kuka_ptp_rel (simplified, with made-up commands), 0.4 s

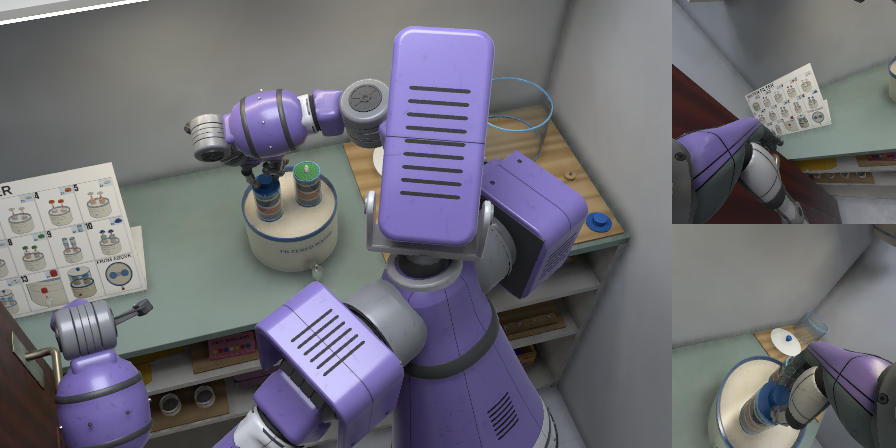R joints 109 5 -104 60 79 -111 145, 551 -86 235, 0 0 -100, -5 -100 0, 26, tips 15 26 124, 23 67 125, 6 66 125, -10 42 56. L joints 21 60 24 127 63 -96 21, 392 376 311, 0 0 -100, -100 0 0, 96, tips 15 12 123, 21 -106 124, 4 -106 125, -13 -107 122. Torso joints 498. Base. Camera -299 445 1307, 48 -40 -78, -67 -74 -3

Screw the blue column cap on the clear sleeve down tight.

R: PTP_REL {A1 0.00, A2 0.03, A3 0.11, A4 -0.03, A5 0.04, A6 -0.04, A7 0.09}
R: GRIP(30.9)
R: SET_thumb({thumb_x -1.2, thumb_y -14.8, thumb_z 3.5})
R: SET_index({index_x 1.3, index_y 6.7, index_z 1.6})
R: SET_middle({middle_x 0.1, middle_y 8.8, middle_z 2.2})
R: SET_ring({ring_x 0.0, ring_y 0.0, ring_z -0.5})
L: PTP_REL {A1 0.05, A2 0.02, A3 -0.04, A4 -0.10, A5 0.01, A6 0.04, A7 -0.05}
